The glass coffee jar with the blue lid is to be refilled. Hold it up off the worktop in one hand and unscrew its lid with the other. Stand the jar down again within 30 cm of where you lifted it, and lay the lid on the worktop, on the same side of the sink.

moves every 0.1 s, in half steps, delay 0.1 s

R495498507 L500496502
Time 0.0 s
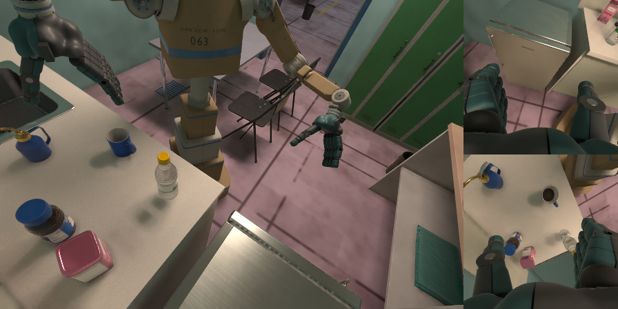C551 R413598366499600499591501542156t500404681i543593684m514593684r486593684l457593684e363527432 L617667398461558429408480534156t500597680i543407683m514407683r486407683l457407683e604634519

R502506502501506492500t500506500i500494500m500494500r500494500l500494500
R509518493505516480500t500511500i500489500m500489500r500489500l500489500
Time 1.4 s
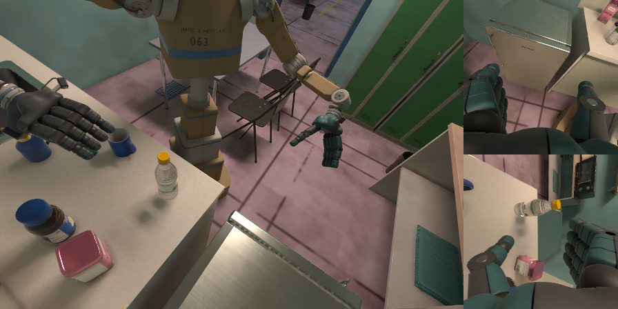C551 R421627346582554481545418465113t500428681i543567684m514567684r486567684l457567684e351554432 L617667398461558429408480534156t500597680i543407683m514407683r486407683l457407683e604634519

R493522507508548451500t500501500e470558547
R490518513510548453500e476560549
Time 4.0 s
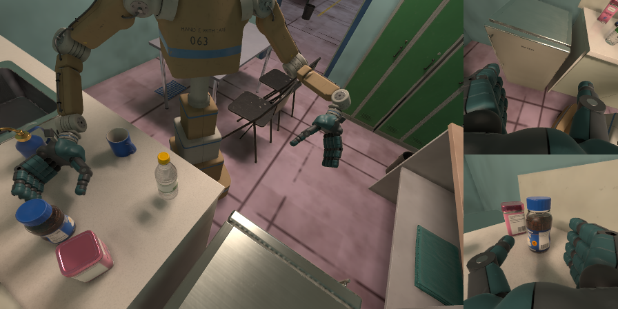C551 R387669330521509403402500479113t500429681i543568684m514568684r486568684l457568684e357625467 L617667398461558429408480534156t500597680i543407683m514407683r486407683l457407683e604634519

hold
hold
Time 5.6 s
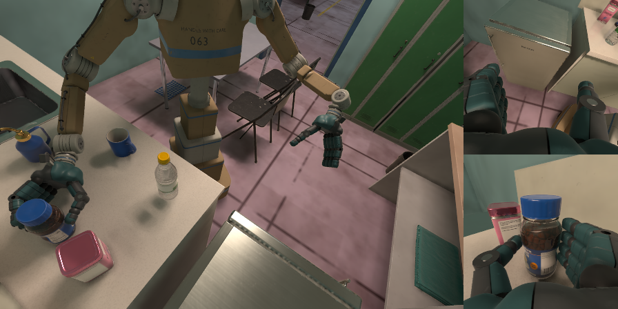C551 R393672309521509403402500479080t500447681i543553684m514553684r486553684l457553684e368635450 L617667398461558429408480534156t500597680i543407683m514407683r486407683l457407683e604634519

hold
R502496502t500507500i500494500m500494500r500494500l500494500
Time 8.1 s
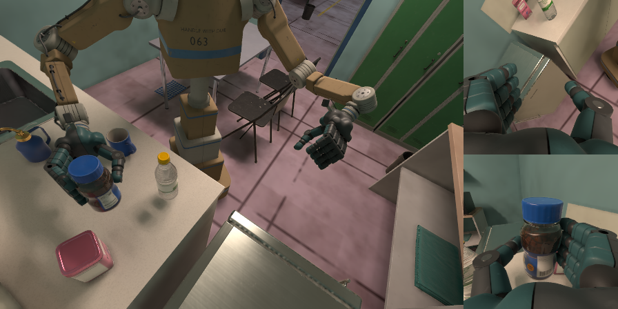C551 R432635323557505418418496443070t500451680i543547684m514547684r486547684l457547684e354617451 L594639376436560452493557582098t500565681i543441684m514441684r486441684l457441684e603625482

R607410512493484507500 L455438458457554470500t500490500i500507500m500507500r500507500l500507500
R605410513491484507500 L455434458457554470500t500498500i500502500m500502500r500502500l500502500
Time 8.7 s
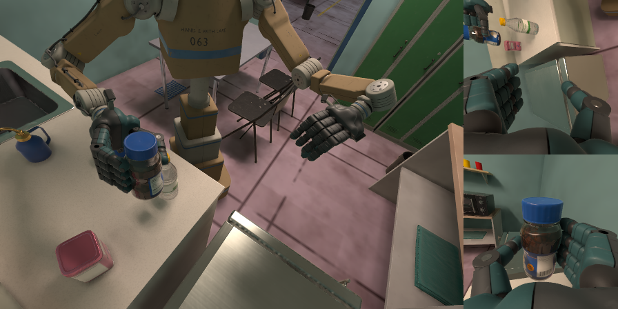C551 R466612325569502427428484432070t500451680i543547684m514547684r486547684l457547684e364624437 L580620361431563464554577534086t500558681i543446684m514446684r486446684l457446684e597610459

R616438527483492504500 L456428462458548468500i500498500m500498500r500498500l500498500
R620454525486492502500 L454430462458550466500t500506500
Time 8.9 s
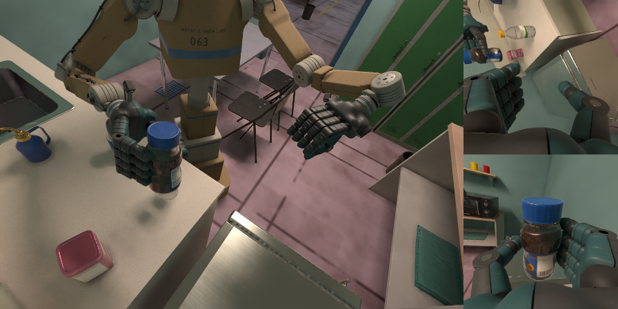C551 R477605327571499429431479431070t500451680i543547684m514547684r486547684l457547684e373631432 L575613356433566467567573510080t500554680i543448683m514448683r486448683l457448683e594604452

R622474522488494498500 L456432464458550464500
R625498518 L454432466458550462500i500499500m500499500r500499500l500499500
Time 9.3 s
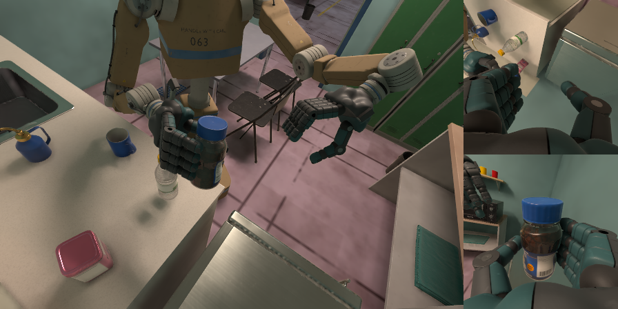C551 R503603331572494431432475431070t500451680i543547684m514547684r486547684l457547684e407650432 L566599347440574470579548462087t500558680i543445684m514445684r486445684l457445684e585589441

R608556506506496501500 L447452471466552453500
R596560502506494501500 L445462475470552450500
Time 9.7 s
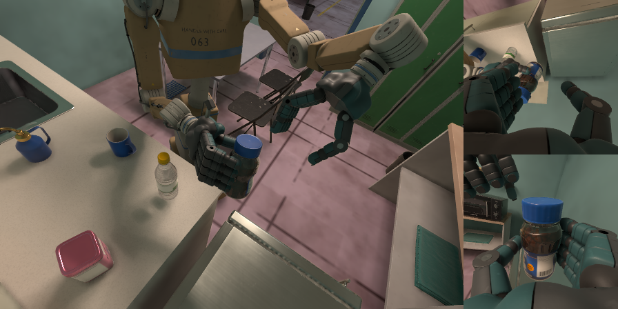C551 R525616332574497433434476429070t500451680i543547684m514547684r486547684l457547684e437657441 L556591340458586472567509426087t500558680i543445684m514445684r486445684l457445684e573575432

R562548492 L457496486486538454500
R548538486500498502500 L463502491491534459500
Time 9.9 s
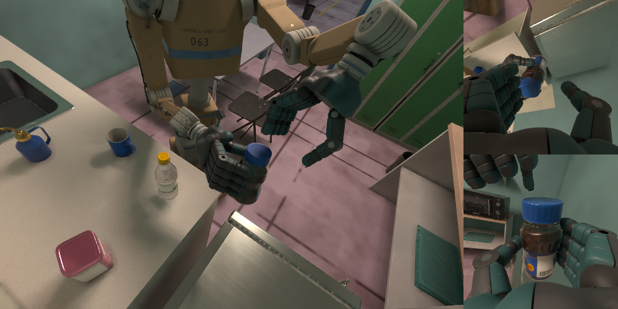C551 R532622331575497434435476428070t500451680i543547684m514547684r486547684l457547684e444657443 L551590337469591472555493417087t500558680i543445684m514445684r486445684l457445684e566572430

R537528482498498502500 L466508496495530463500
R524516485 L472508500496524469500
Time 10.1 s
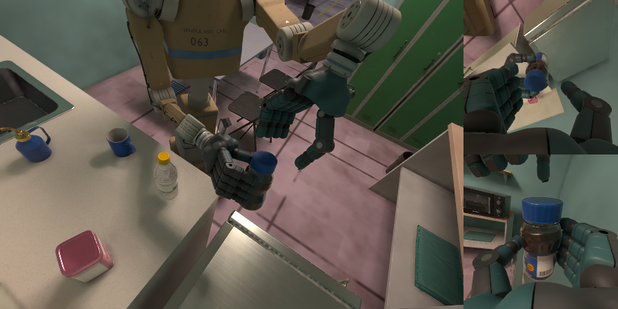C551 R536627329575497434435475428070t500451680i543547684m514547684r486547684l457547684e448656443 L547591336479594473542484411087t500558680i543445684m514445684r486445684l457445684e559569428

R511506493 L477508503497520473500
L485506504498512482500
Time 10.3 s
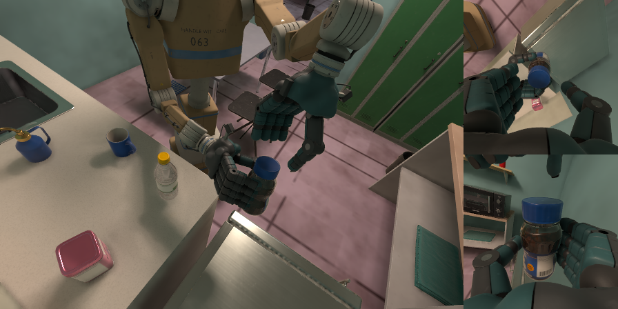C551 R538629327575497434436475428070t500451680i543547684m514547684r486547684l457547684e449655441 L545592335488596474532479408087t500558680i543445684m514445684r486445684l457445684e554568427

R503494506 L493502507499504492500
L501498510
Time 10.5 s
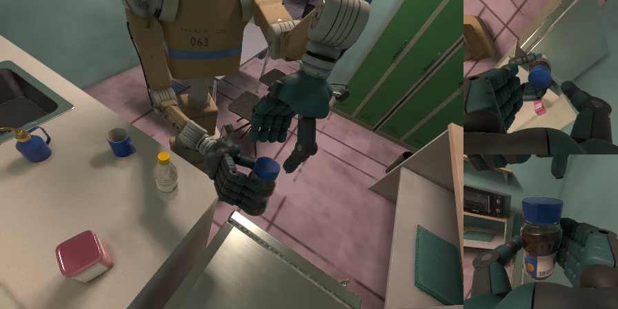C551 R538629327575497434436475427070t500451680i543547684m514547684r486547684l457547684e449655441 L543593334492596474527477407087t500558680i543445684m514445684r486445684l457445684e551568426

hold
hold
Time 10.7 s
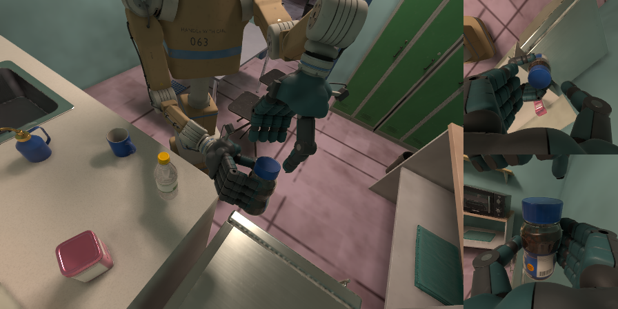C551 R538629327575497434436475427070t500451680i543547684m514547684r486547684l457547684e449655441 L543593335493596474527477407087t500558680i543445684m514445684r486445684l457445684e551568426

hold
hold
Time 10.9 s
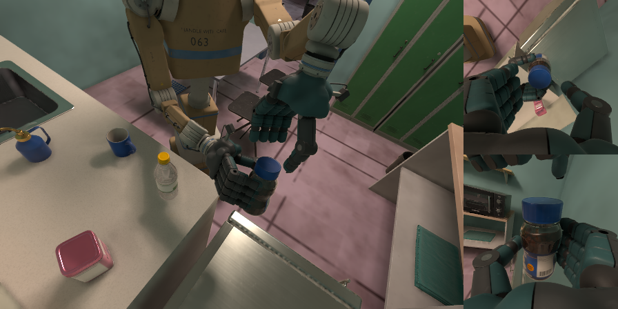C551 R539629327575497434436475427070t500451680i543547684m514547684r486547684l457547684e449655441 L544593335493596474527477407087t500558680i543445684m514445684r486445684l457445684e551568426

L498496512
L500496516
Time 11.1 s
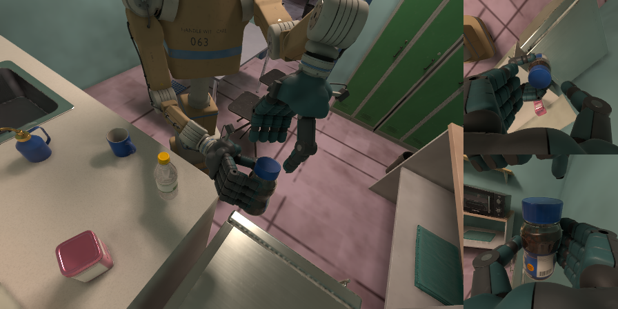C551 R538629327575497434436475427070t500451680i543547684m514547684r486547684l457547684e449655441 L543593335493596474527477407087t500558680i543445684m514445684r486445684l457445684e551568426

L500496514
hold
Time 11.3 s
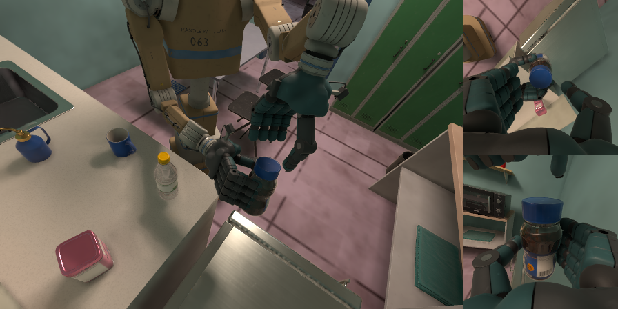C551 R538629327575497434436475427070t500451680i543547684m514547684r486547684l457547684e449655441 L543593336493596474527477407087t500558680i543445684m514445684r486445684l457445684e551570426

hold
hold
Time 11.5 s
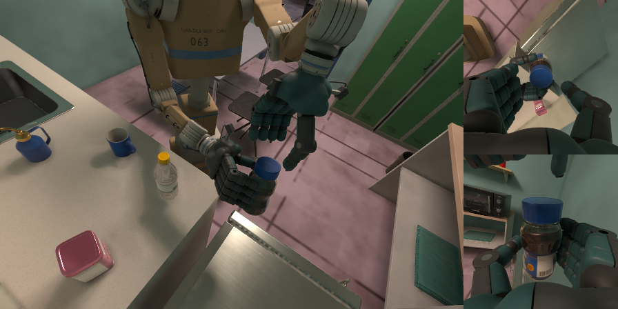C551 R539629327575497434436475427070t500451680i543547684m514547684r486547684l457547684e449655441 L543593336492596474527477407087t500558680i543445684m514445684r486445684l457445684e551570426

L498514502498500498500t500495500i500505500m500505500r500505500l500505500
L496532498499500496500
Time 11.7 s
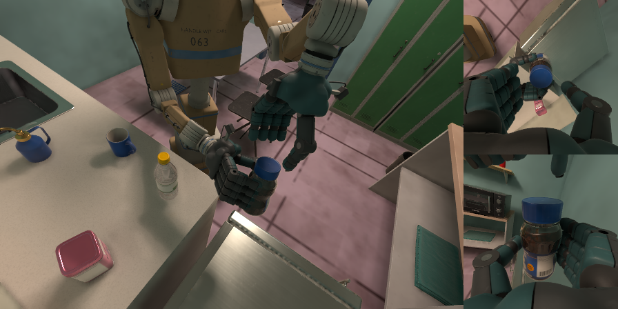C551 R539629327575497434436475427070t500451680i543547684m514547684r486547684l457547684e449655441 L543593335493596474527477407087t500558680i543445684m514445684r486445684l457445684e551570426

L495546495501500494500t500495500i500505500m500505500r500505500l500505500
L497544494501498494500t500495500i500505500m500505500r500505500l500505500
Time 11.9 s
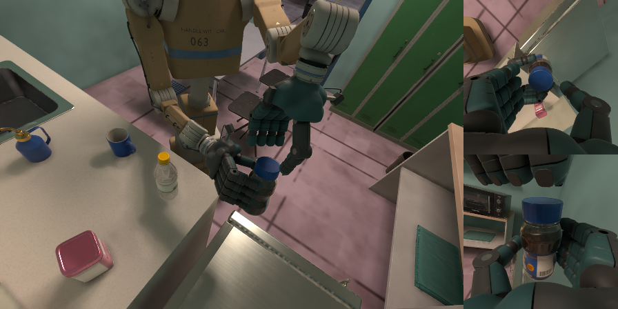C551 R539629327575497434436475427070t500451680i543547684m514547684r486547684l457547684e449655441 L542598334494596474527476407080t500555680i543449684m514449684r486449684l457449684e550572426

L496536498i500501500m500501500r500501500l500501500
L500522502t500489499i500504500m500504500r500504500l500504500
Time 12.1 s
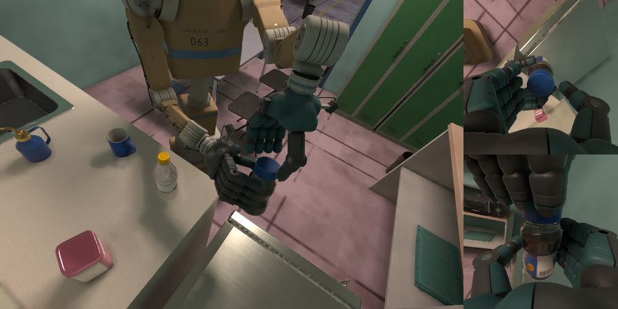C551 R538629327575497434436475427070t500451680i543547684m514547684r486547684l457547684e449655441 L542603332497597474527476407076t500553680i543451684m514451684r486451684l457451684e548573426

L501510506t500498500i500501500m500501500r500501500l500501500
Lt500492500i500505500m500505500r500505500l500505500
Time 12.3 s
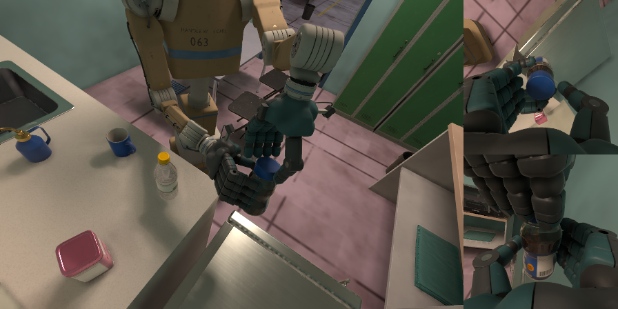C551 R538629327575497434436475427070t500451680i543547684m514547684r486547684l457547684e449655441 L542605332497597474527476407071t500549680i543452684m514452684r486452684l457452684e548574426

Lt500502500i500501500m500501500r500501500l500501500
hold
Lt500497500i500503500m500503500r500503500l500503500
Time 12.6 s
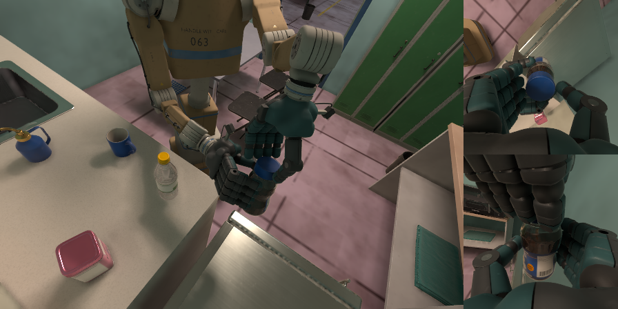C551 R539629327575497434436475427070t500451680i543547684m514547684r486547684l457547684e449655441 L542605332497597474527476407067t500547680i543454684m514454684r486454684l457454684e548575426

L501498508500502498500t500491500i500509500m500509500r500509500l500509500
Lt500488500i500512500m500512500r500512500l500512500
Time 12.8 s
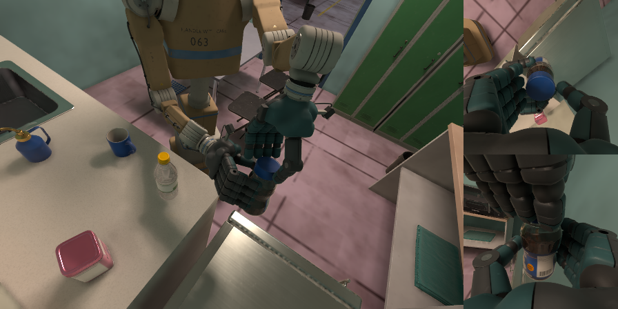C551 R538629327575497434436475427070t500451680i543547684m514547684r486547684l457547684e449655441 L542605332497597474527476407066t500547680i543455684m514455684r486455684l457455684e548575426

Lt500498500i500500499m500500499r500500499l500500499
Lt500488498i500502499m500502499r500502499l500502499
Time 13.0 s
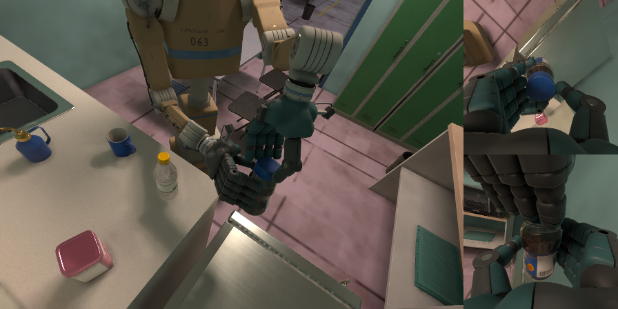C551 R538629327575497434436475427070t500451680i543547684m514547684r486547684l457547684e449655441 L542605332497597474526476407059t500545681i543460684m514460684r486460684l457460684e547574426

Lt500476494i500507498m500507498r500506498l500507498
Lt500471491i500511498m500511498r500511498l500511498
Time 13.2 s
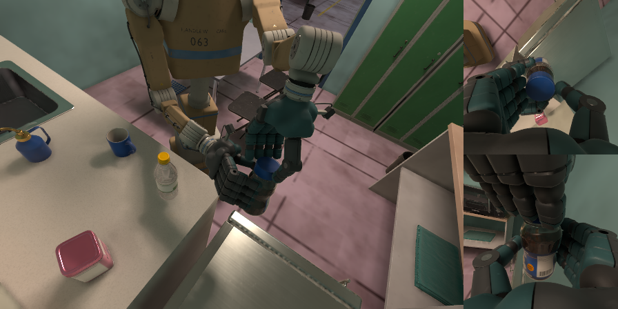C551 R539629327575497434436475427070t500451680i543547684m514547684r486547684l457547684e449655441 L542605332497597474526476407059t500544680i543458683m514458683r486458683l457458683e547574426

Lt500473492
Lt500471492i500514498m500515498r500515498l500514498
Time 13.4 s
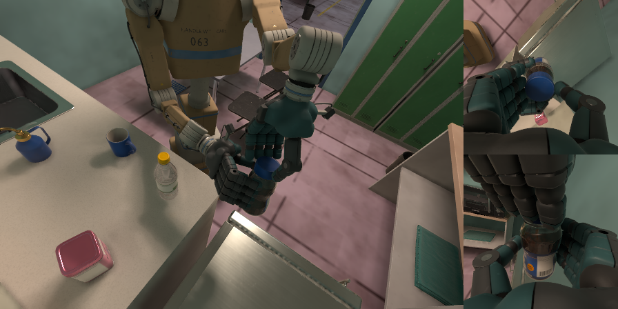C551 R539629327575497434436475428070t500451680i543547684m514547684r486547684l457547684e449655441 L542605332497597474526476407057t500542679i543458683m514458683r486458683l457458683e547574426

Lt500472492m500515497r500515497
hold
L501496510498498502500
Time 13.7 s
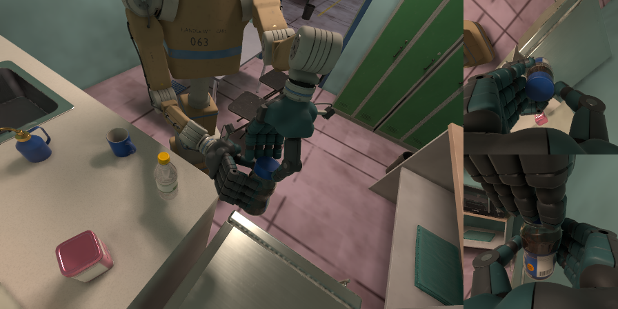C551 R538629327575497434436475428070t500451680i543547684m514547684r486547684l457547684e449655441 L542605332497597475526476407057t500542679i543459683m514459683r486459683l457459683e547574426

L501496510499486504500
L501496508501470508500
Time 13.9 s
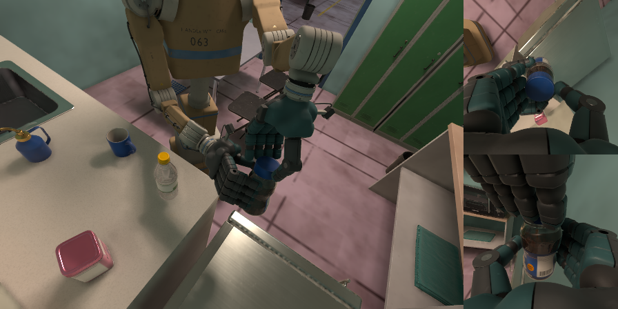C551 R539629327575497434436475427070t500451680i543547684m514547684r486547684l457547684e449655441 L542605332497596474528476407057t500542679i543459683m514459683r486459683l457459683e548575426

L501496508502446514500
L501496508501426520500
